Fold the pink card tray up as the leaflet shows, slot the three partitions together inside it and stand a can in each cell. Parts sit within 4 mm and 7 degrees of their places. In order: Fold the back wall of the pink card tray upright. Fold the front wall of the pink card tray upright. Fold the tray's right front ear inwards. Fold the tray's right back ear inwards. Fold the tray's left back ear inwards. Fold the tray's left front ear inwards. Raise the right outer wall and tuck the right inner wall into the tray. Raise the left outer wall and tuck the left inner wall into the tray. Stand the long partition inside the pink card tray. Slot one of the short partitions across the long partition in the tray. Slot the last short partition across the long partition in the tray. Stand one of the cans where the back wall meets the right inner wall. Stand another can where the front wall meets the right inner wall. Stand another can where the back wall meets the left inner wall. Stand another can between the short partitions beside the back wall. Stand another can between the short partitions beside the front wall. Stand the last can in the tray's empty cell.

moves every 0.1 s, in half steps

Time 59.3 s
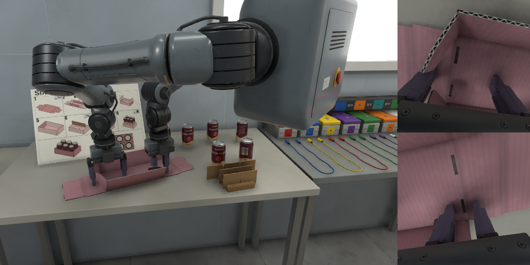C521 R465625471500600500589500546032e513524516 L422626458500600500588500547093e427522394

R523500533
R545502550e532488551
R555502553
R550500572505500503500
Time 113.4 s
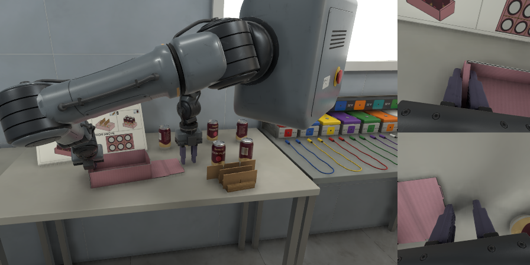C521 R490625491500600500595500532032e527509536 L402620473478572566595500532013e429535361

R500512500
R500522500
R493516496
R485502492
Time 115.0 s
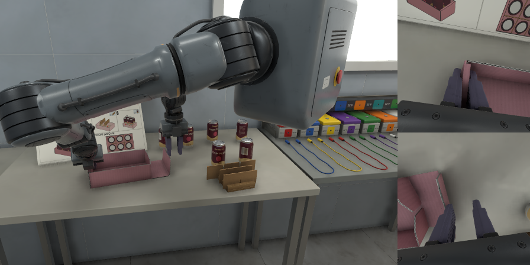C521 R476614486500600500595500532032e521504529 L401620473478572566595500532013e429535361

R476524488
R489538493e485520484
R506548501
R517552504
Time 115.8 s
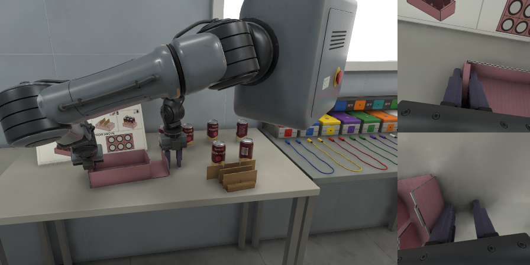C521 R476627486500600500595500533032e519513526 L401620473477572566595500532013e429535361

R493498496495500511500
R493492496492500523500
R495486497490500531500
R493482496487500534500
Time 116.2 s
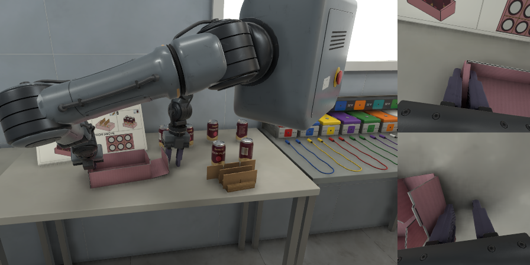C521 R475625485483598494593518532032e525513533 L401620473477572566595500532013e429535361

R487478493487500536500e552496548
R484476492487500536500e551500544
R476474490487500534500
R472474489487500534500
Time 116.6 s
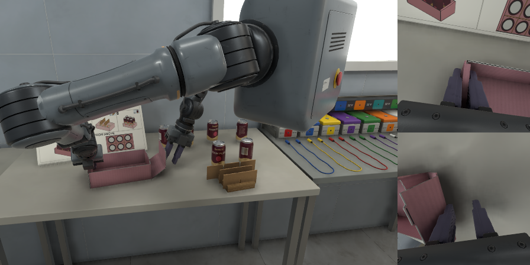C521 R471620484458590486585544529032e536513542 L401620473477572566595500532013e429536360

R465476485487500536500
R463482484487500536500
R461486484487500534500
R464490487489498528500
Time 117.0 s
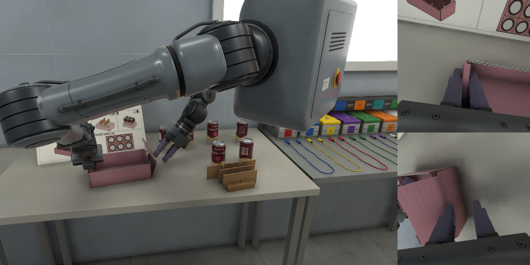C521 R462616481437575478571567524032e544520547 L401620473478572566595500532013e429536360

R477482492484490515500
R489472495480480499500e514478510
R486476490480478489500
R481492485482478481500
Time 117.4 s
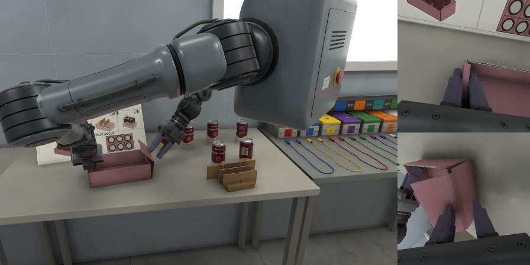C521 R458611479443571460569569524032e546519548 L401620473477572566595500532013e429535361

R481502479485480476500
R483504479489484470500
R489506479490486467500
R494508482492488465500
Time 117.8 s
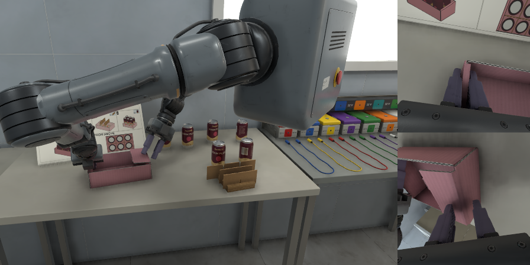C521 R454611475465577447579554527033e536516543 L401620473478572566595500532013e429535361

R500510484492490465500
R504510484492490465500
R505514487493490463500
R507516489491492463500
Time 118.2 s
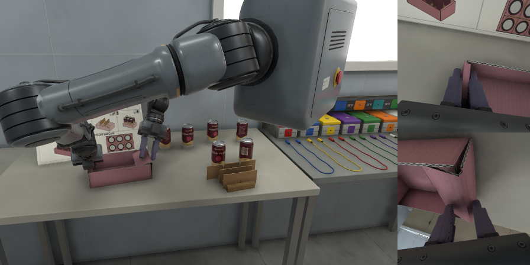C521 R453613473490580440589534530033e526516534 L401620473478572566595500532013e429535361

R507518489488494464497
R507520489488494466500
R505520489488494466500
R507522489486496466500
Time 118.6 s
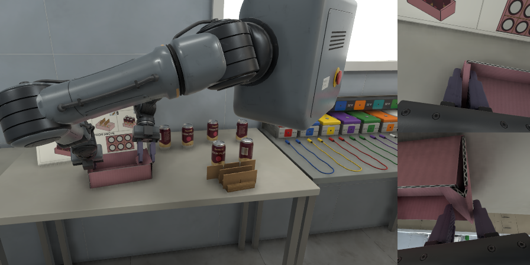C521 R453615471510574434593516532033e516521522 L401620473478572566595500532013e429536361

R511524490485498467500
R508520492488498472500
R507514496494498482500
hold
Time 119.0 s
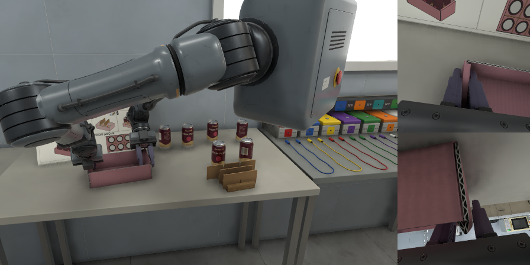C521 R454618469525564427595500532030e510529508 L401620473478572566595500532013e429536361

hold
R504504501500500500503
hold
R504502499500500500483 L505520495500500500519
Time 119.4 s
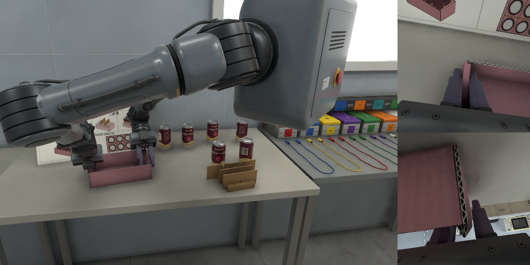C521 R454618470525564427595500532030e510529508 L401620473478572566595500532013e429536361

R506504500500500498500 L505516495
R510504500 L505512495
R512504501501500496500 L505506495
R510504502 L503502497
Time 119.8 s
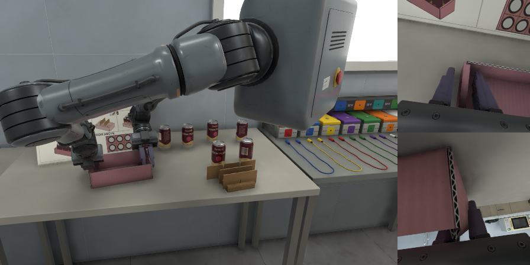C521 R455619470525564427595500532018e510529509 L402620473478573565595500532032e429535361

R506504500 L500500498
hold
L502500500
R504504499 L502496499498500500500
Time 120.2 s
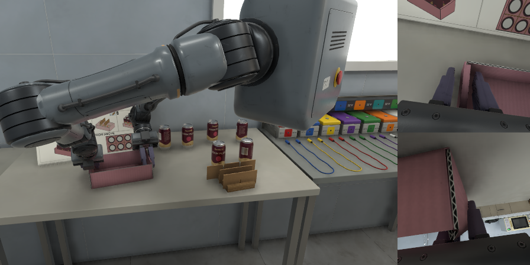C521 R456619470525564427595500532017e510529509 L402620472478573565595500532032e429535360

R502508499 L504484493486500497500
R502514499 L505472487475500492500
R502522499 L506470485470500488500
R502528499 L506472483466500487500
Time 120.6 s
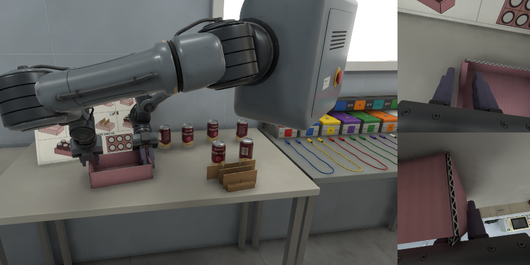C521 R455620470525565428595499532015e510530508 L403614470483585551595500532032e427530364

R502530499 L504470483466500489500
R507530496 L505468481466500489500
R510526494 L503460480464500489500
R510526494493500494500 L499448479464500489500
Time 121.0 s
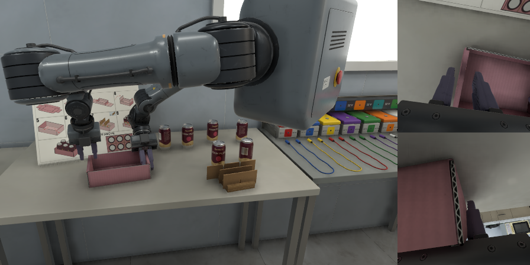C521 R455622471524568431595499532015e509530507 L404606466490596527595500532032e425522375

L494438476466500489500
L492432475466500489500e503434569
L493434478467500492500e507430570
L492442482473500493500e512438561
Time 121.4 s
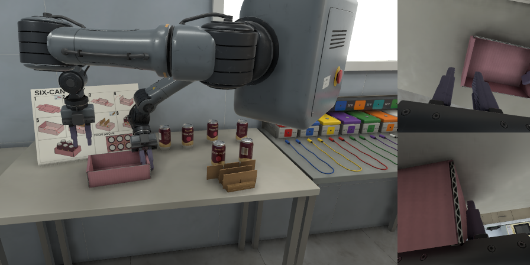C521 R455623471524569432595499532015e509529507 L402592461497600504595501532032e425509389

L495468486484500496500e509462537
L497486495494498499500e504486516
R512520493
hold
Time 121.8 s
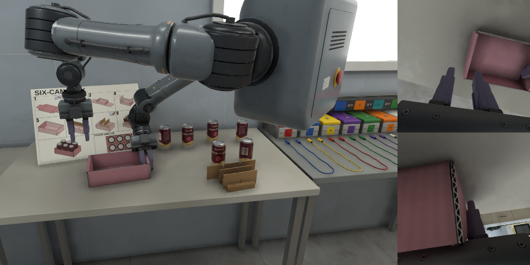C521 R454623471524569432595499532015e509529507 L401589460499600499595502532032e427504394

R512520493485498492517
R512520493486498490500
R512520493489498487500
R512520493489500485500
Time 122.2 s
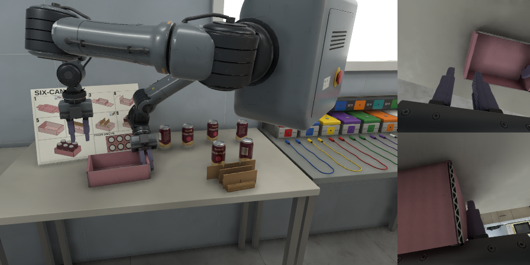C521 R455623471525569433595495531020e509530506 L401589460499600499595502532032e427504394

R512520493489500485500
R514518493
R515514491
R513506491484498496500
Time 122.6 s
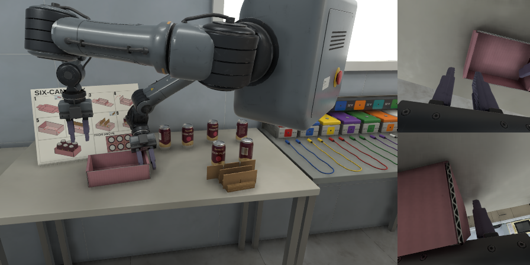C521 R455622471527569433595493531032e508530504 L401589460499600499595502532032e427504394

R511498490484496500500
R508488492483498504500
R504480491486498507500 L502502499
R501484496
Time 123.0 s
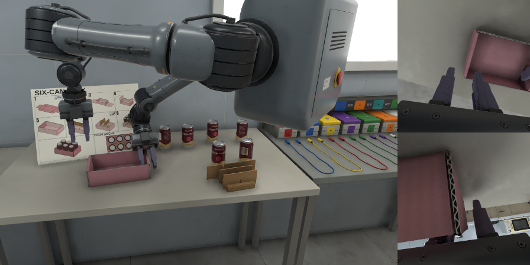C521 R456619470525565429595499532032e510529508 L402589460499600499595502532032e427504394

R500492500495500503500
hold
hold
hold
hold
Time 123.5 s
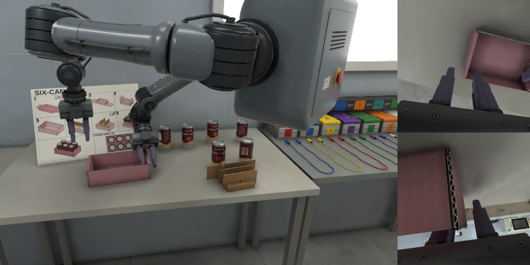C521 R456619470524564427595500532032e510529510 L402589460499600499595502532032e427504394

R498502500
hold
hold
hold
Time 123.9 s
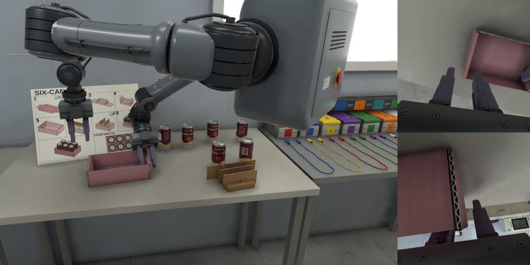C521 R455619470524564427595500532032e510529509 L402589460499600499595502532032e427504394

R496492499512504503500
R494480499525508506500
R495474503531506510500
R498476508532502510500
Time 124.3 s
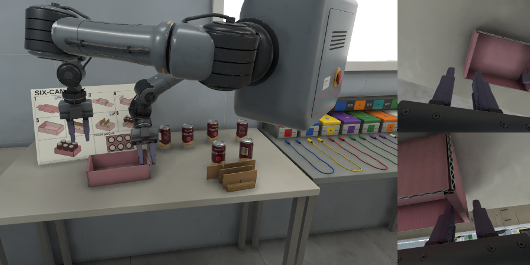C521 R454616470519576437596500528032e512521515 L402589460499600499595502532032e427504394

R498476510532500510500
R496476509532500510500
R497476512533500508500e497444497
R499472512533500508500e496438491
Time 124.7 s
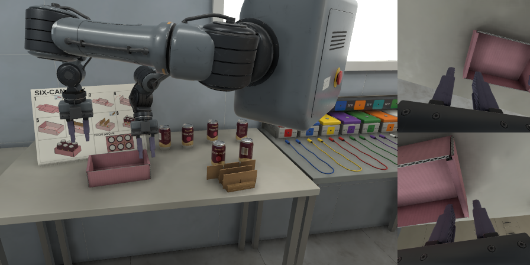C521 R454610472512590458596500528032e512509516 L402589460499600499595502532032e427505394

R503460511533500508500e500436492
R507448514533500508500
R511442515533500508500
R511440515531498508500
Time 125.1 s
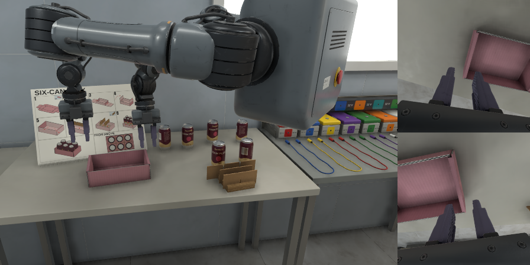C521 R455599475506598482596500528032e513494514 L402589460499600499595502532032e427504394

R511444515530498505500
R508452510526500504500
R505474505516500504500
R501494502
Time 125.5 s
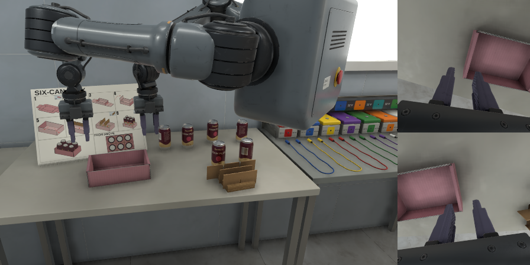C521 R457589477501600500596499528032e514484510 L402589460499600499595502532032e427504394

hold
R500500500
B499500499
B491499490
B476497475
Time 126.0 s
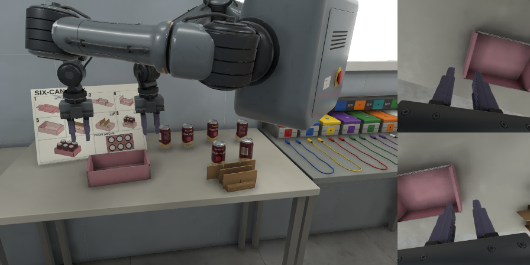C521 R458589478501600501596499527032e516484510 L402589461498600499595502531032e427504395

B461495459
B452494450
B451495449
B458496455
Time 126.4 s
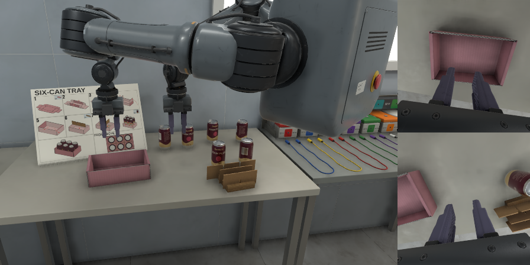C521 R485589481502600500599498514032e545484504 L427590472499600499598501518032e442504402

B471497469
B487498486
hold
hold
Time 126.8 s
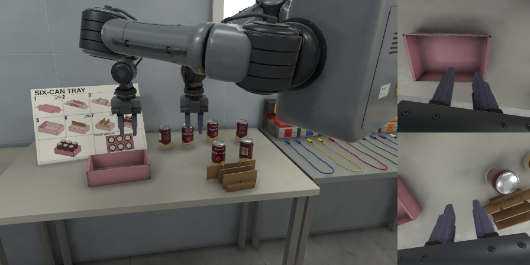C521 R495589480501600500600499508032e557484500 L437590475498600499599502512032e448504405

hold
hold
hold
hold
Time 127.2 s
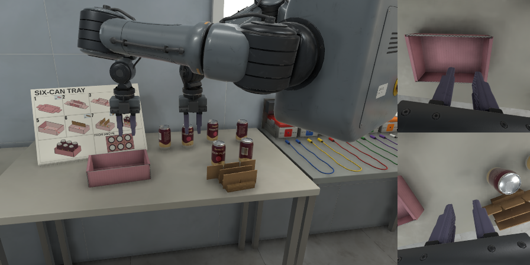C521 R494589480502600500600498508032e557484500 L437589475498600500599502512032e447504405

R526500511500508500500 L522502499500488500492e498492494
R555502524500516500500 L546506496500476500500e498490494
R577504535500520500500 L560510494500468500500e500484496
R585504537500524500500 L564510494500464500500e502478498
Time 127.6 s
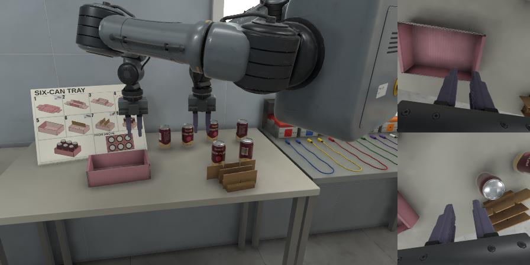C521 R505590485501600500600499498032e564483508 L445591474498600500596502527024e447502404

R591502539500526500500 L566508492500464500500e504478502
R593502541500526500500 L568508492500464498500e506474504
R593504541500526500500 L566510494500464498500e510472510
R595504541500526500500 L566510494500464500500e508488512
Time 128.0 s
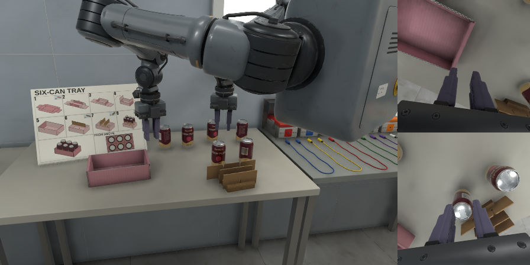C521 R525590494501600500598499478032e582482520 L460593472499600500585501553024e449497405

R595504541500526500500 L566510492500462500500e504504510
R593504541500526500500 L566508492500462498500
R593504541500526500500 L566508492500464498500e507506516
R593504541500528500500e605518526 L566508494500464500500e513492522
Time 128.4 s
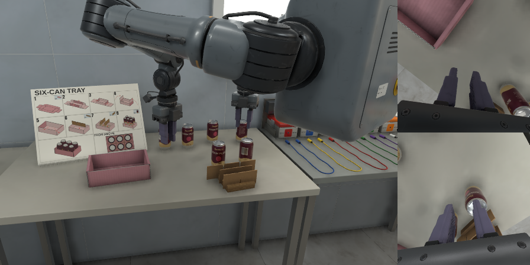C521 R546591503500600500591500459032e604483528 L475595471499600500567501574024e450498408

R595504541500528500500e613530522 L566510494500464500500e517496525
R595504541500526500500e618534512 L566510494500464500500
R593504541500526500500e616540502 L566510492500464500500
R593504541500526498500e618540494 L566508492500464498500
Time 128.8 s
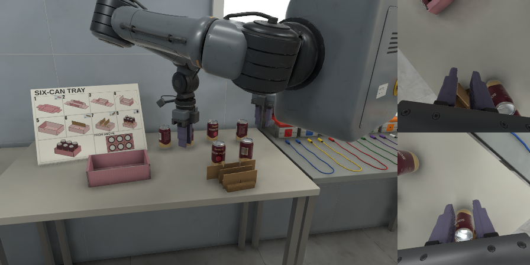C521 R567592512500600500580500440032e630490531 L489597469499600499544501590024e453498414

R591504539500524498500e613534482 L566508494500464498500e515508531
R585504537500524500500e605528474 L566510494500464500500e523494535
R573502533502522500500 L566510494500462500500e525496535
R557502524502516500500 L564508494500462500500e523508533
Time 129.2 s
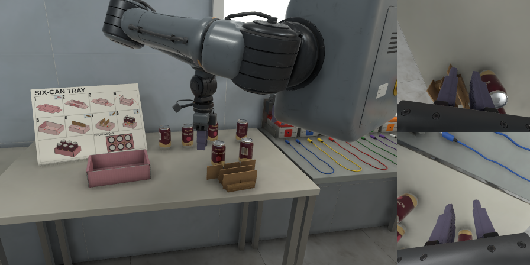C521 R586593520500600500568500427032e654497526 L504599468500600500517500599024e458499421

R532502513500508500500 L564508492500464500500e523516533
L566510492500464500500e527516535
L566510494500464500500
L564508494500464500500e535506537
